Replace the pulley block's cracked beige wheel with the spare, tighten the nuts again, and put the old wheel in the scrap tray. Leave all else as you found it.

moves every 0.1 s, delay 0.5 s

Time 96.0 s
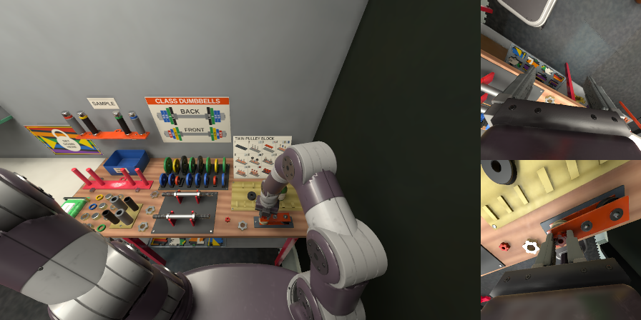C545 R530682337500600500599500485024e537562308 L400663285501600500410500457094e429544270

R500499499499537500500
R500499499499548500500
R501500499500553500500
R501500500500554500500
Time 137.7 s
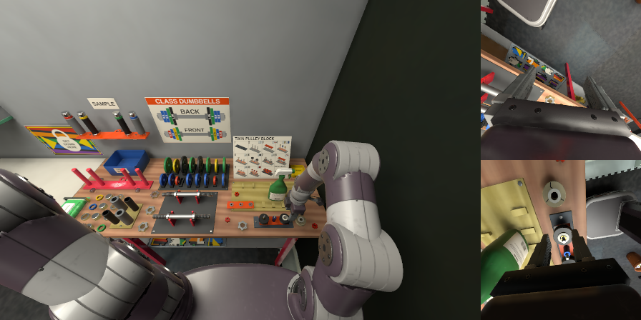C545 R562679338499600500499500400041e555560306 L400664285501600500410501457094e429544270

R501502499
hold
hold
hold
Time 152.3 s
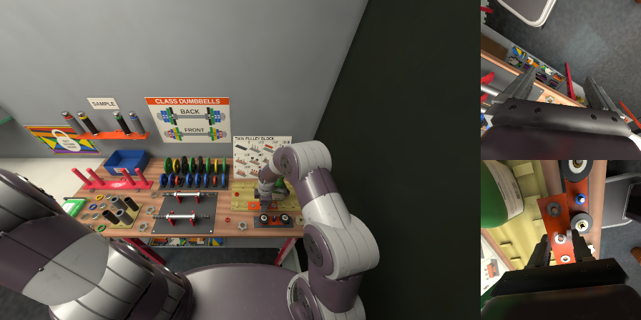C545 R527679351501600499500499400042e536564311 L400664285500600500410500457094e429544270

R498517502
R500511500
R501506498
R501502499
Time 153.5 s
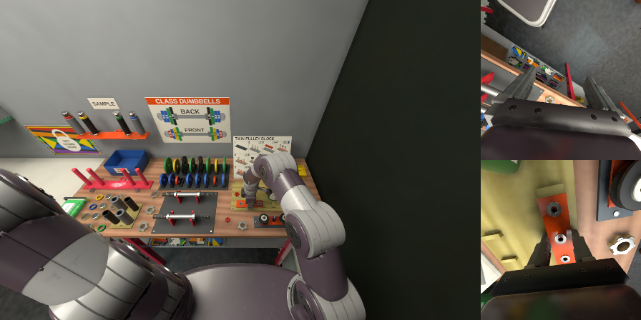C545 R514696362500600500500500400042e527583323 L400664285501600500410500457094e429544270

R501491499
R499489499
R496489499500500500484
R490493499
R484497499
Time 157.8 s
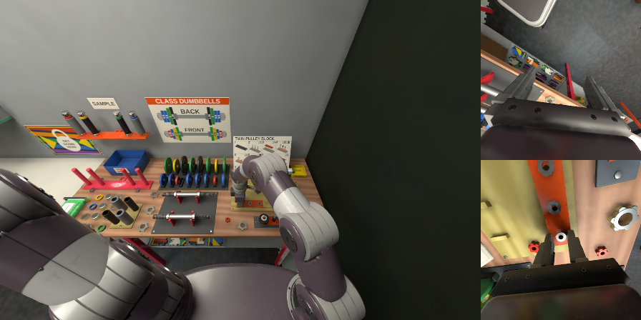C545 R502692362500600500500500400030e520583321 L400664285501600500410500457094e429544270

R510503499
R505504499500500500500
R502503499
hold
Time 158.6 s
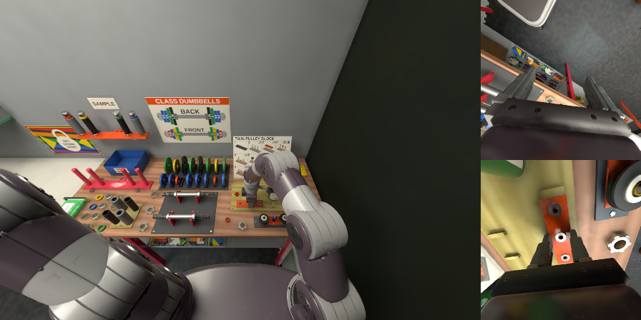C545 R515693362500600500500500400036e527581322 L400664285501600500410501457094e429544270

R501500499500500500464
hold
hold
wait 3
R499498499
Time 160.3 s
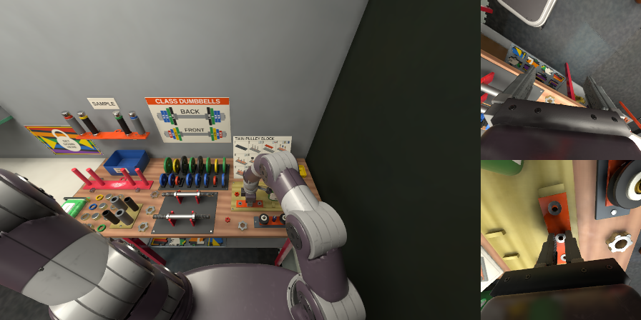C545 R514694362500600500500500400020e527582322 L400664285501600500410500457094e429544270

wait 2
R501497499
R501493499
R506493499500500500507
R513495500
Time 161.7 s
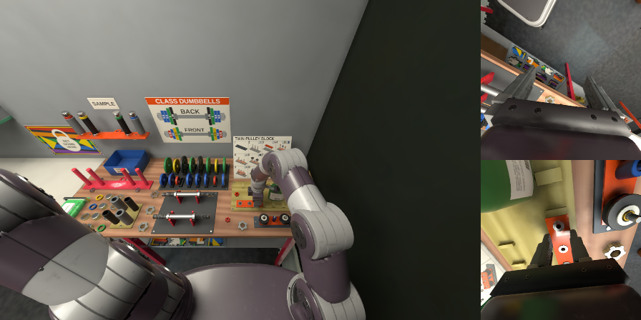C545 R524692362500600500500500400036e532579322 L400664285501600500410501457094e429544270

hold
hold
hold
hold
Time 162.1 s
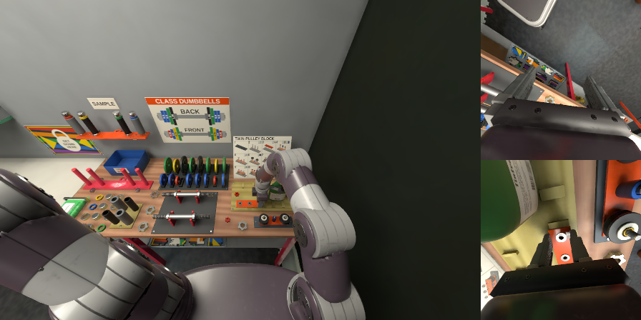C545 R528693362500600500500500400036e535579323 L400664285501600500410500457094e429544270

R501499499500500500464
hold
hold
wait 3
R499498499
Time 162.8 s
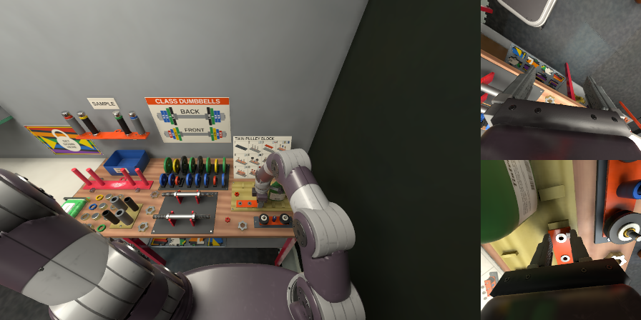C545 R528694362500600500500500400030e535580323 L400664285501600500410500457094e429544270

R499497499
R499499499
R499502499
hold
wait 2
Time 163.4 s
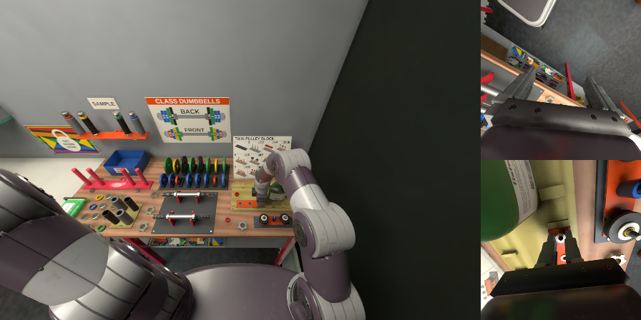C545 R527693362500600500500500400020e535580323 L400664285501600500410500457094e429544270

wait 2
R501500499501500501510
R501500499501500501509
R501500500500500500500
hold
R500497499500500500526
R499494499
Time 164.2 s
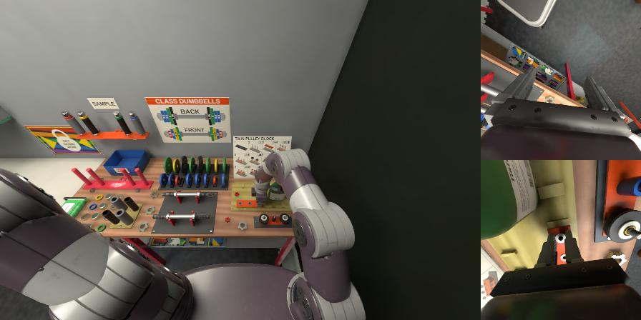C545 R527694362500600500500500400020e534580323 L400664285501600500410500457094e429544270

R493494499
R485496499
R479498499
R476499499
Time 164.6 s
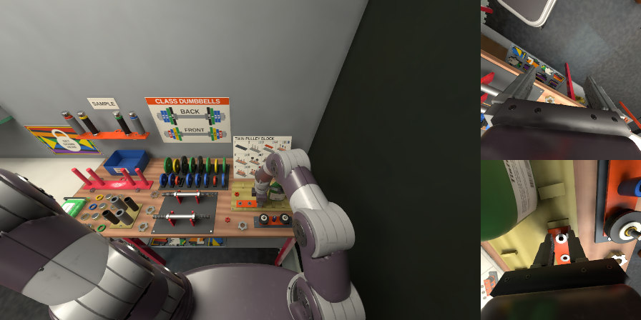C545 R527694362500600500500500400029e535580323 L400664285501600500410500457094e429544270

R479501499
R487504499
R494506499
R498508499
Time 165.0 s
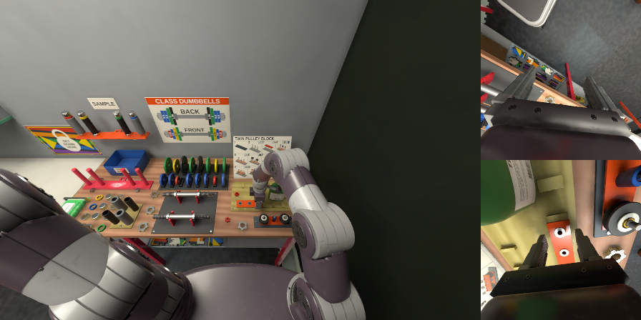C545 R523692362500600500500500400055e532579322 L400664285500600500410500457094e429544270

R500507499
hold
hold
R501499499500500500460
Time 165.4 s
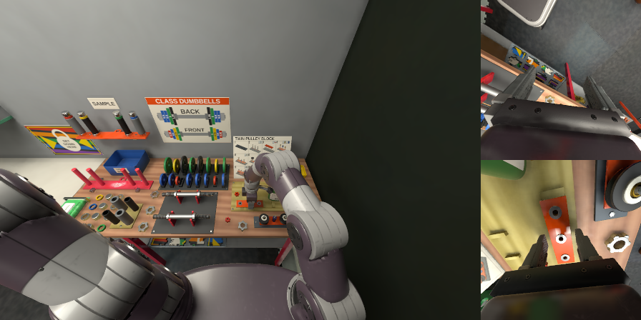C545 R515693362500600500500500400055e527581322 L400664285501600500410500457094e429544270

R501499499500500500460
R501499499500500500460
R501499499500500500490
R501499499500500500490
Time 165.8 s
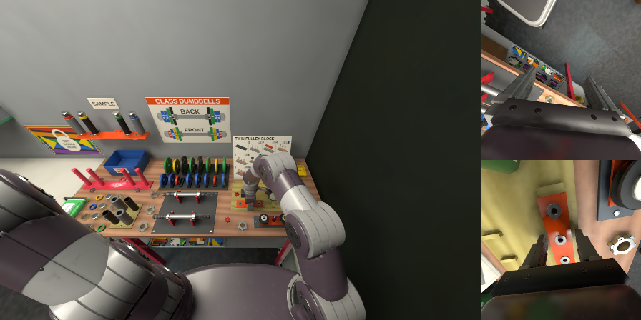C545 R514696362500600500500500400055e526583323 L400664285501600500410500457094e429544270

R501499499500500500490
hold
hold
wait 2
R501495500
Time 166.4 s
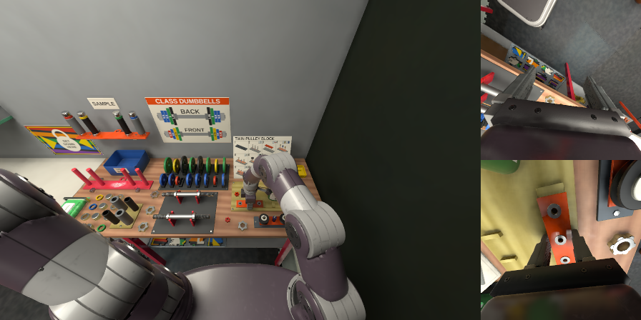C545 R514696362500600500500500400042e526583323 L400664285501600500410500457094e429544270

R501490499
R503481498
R506474495
R512471490
R518473484
R526477478500500500500
R532480473
R535486470
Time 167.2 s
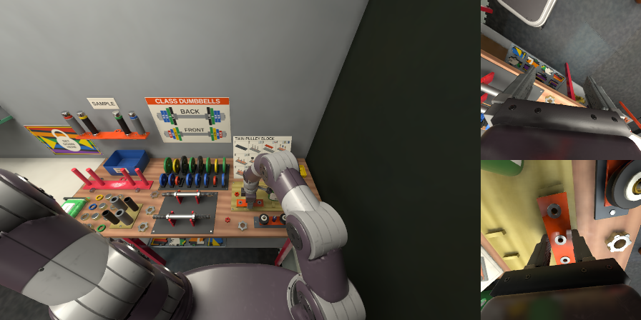C545 R515692361500600500500500400042e527580321 L400664285501600500410500457094e429544270

R536492470
R532496473
R526497478
R520501484
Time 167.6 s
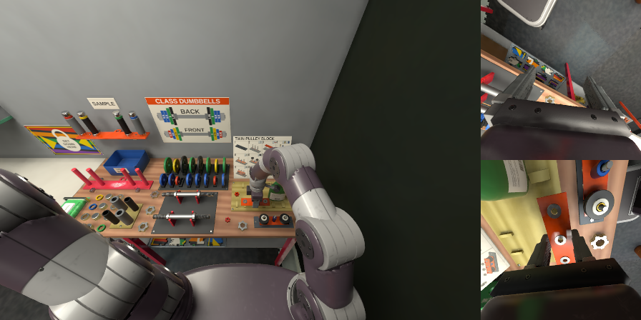C545 R522681355500600500500500400042e533569314 L400664285501600500410501457094e429544270

R514506488
R508508493e503503507 Le501500500
R503507497
R501504498
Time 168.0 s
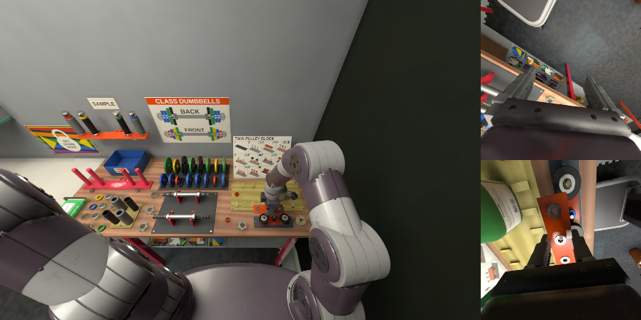C545 R536677343500600500500500400042e541561307 L400664285501600500410500457094e429544270

hold
hold
hold
hold
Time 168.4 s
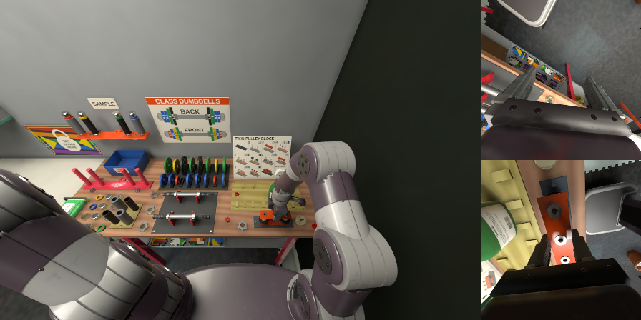C545 R542680338500600500500500400042e544561307 L400664285501600500410500457094e429544270

R501500500
R501501500
R500502499
R500502498
hold
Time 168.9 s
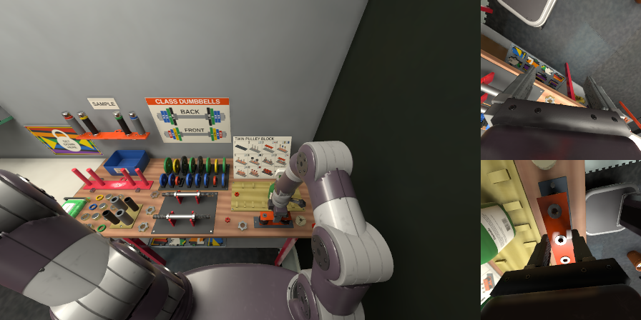C545 R543681337500600500500500400042e544561308 L400664285500600500410500457094e429544270

hold
R501501499
R501500498500501500500
hold
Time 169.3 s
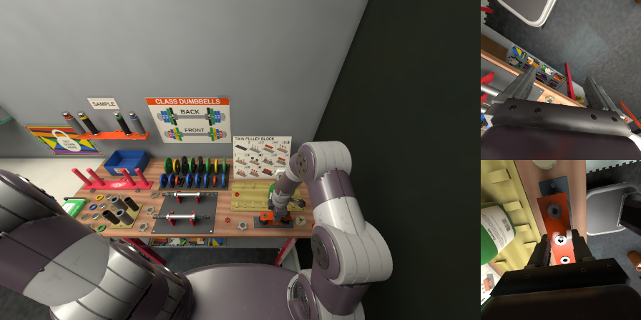C545 R543682338500600500500500400042e544562309 L400664285500600500410500457094e429544270

hold
hold
R500501499
hold
hold
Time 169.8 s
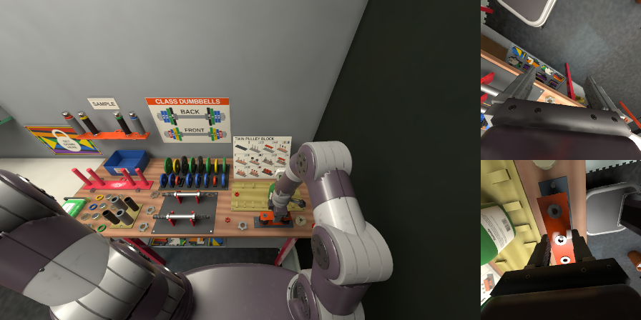C545 R543682338500600500500500400042e544562309 L400664285501600500410500457094e429544270

hold
hold
R500501499
hold
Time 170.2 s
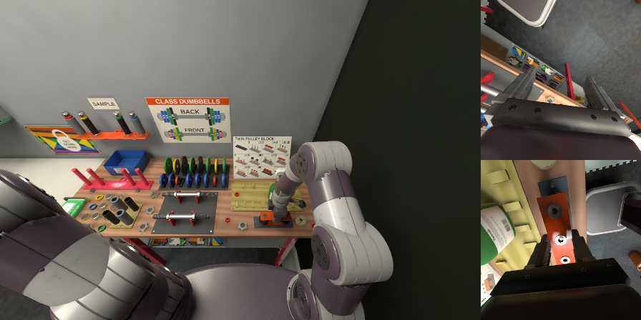C545 R543682338500600500499500400042e544562309 L400664285500600500410500457094e429544270

hold
R500500499
R500498499
hold
R500498500
R500500500
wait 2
R500499499
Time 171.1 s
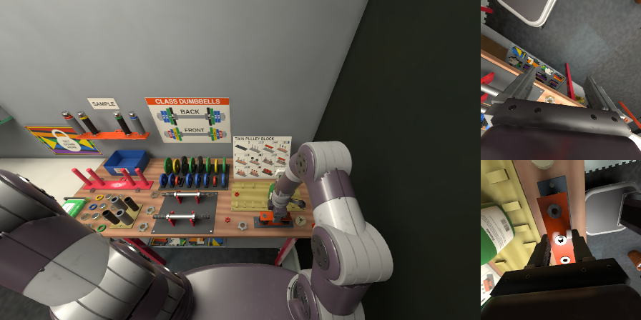C545 R542682337500600500499500400042e544562309 L400664285500600500410500457094e429544270

hold
hold
R501500500
R501503500
R500505499
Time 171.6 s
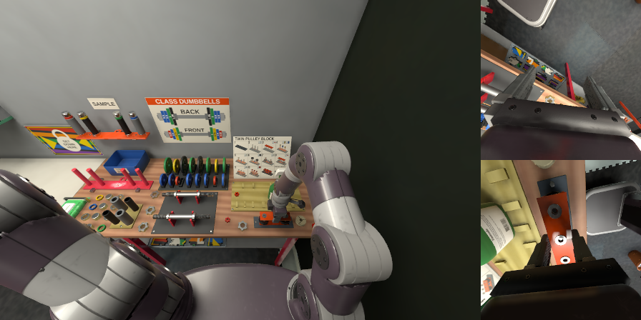C545 R542682337500600500499500400042e544562309 L400664285500600500410500457094e429544270

R500505499
R501504499
R501502499
R500500499
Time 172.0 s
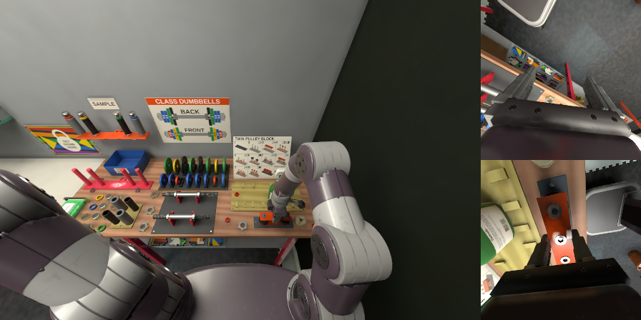C545 R542683337500600500499500400042e544562309 L400664285500600500410500457094e429544270

hold
hold
hold
hold
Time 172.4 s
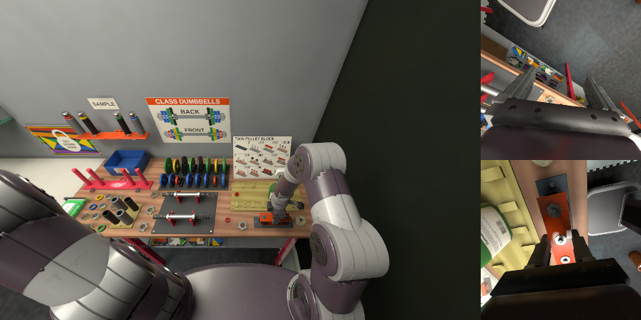C545 R542686337500600500499500400042e544565311 L400664285500600500410500457094e429544270

R500501500500500500511
R500500500
R501493499
R499485499500499500500
R492479500500496500500
R482478500500494500487
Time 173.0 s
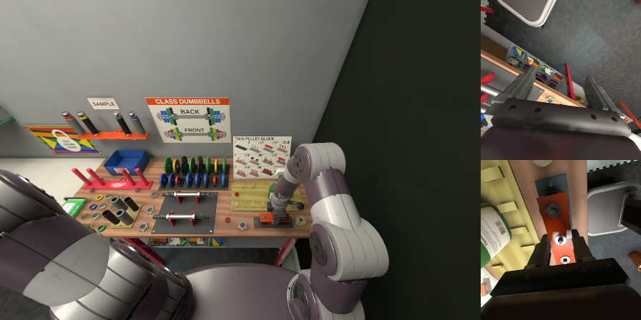C545 R542686337500600500499500400042e544565311 L400664285500600500410500457094e429544270

R469486501500493500500
R459495501500492501500
R453501502500492501500
R451504502500493501500
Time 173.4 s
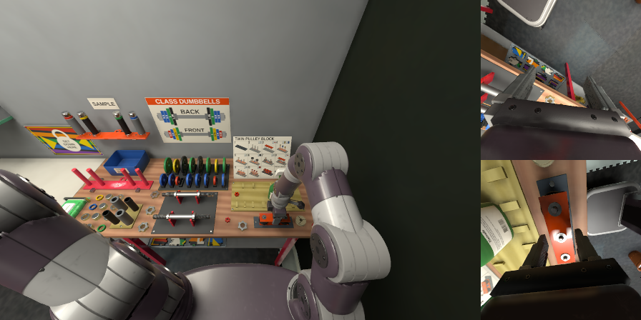C545 R542683337500600500500500400053e544563309 L400664285500600500410500457094e429544270

R451509502500493501500
R452514501500493501500
R454518501500492501500
R456520501500492501500
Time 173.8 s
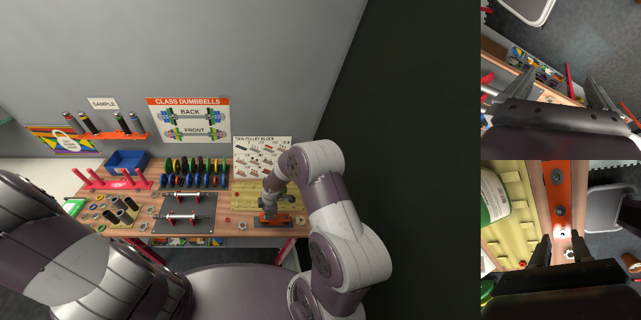C545 R529677338500600500511500401040e537559306 L400664285500600500410500457094e429544270

R460520501500493501500
R466518501500493501500
R475513501500492501500
R485508500500493501500
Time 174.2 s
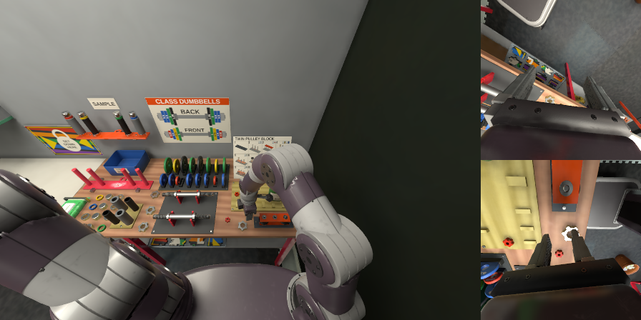C545 R508681339501600500521500402040e523565307 L400664285500600500410500457094e429544270

R494504499500496501500
hold
hold
hold
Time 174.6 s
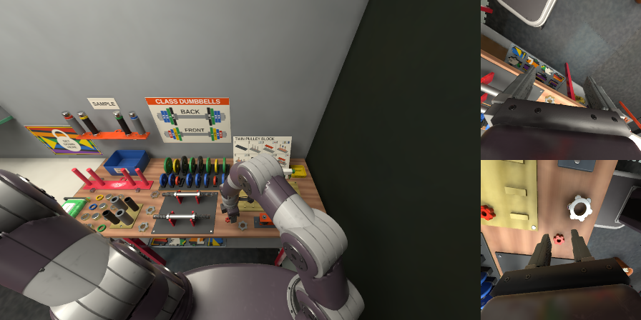C545 R490689340501600500532500405040e512574309 L400664285500600500410500457094e430544270

hold
R501505500 Le506504497
R501511500
R501513499
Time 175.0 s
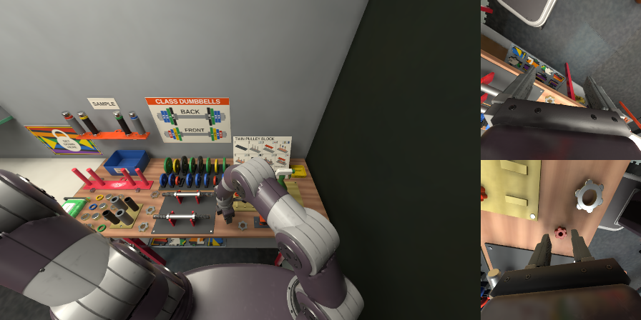C545 R486691341500600500539500408040e509577310 L400664285500600500410500457094e430544270

R501512499
hold
R501501500
hold
R501500499501500500460
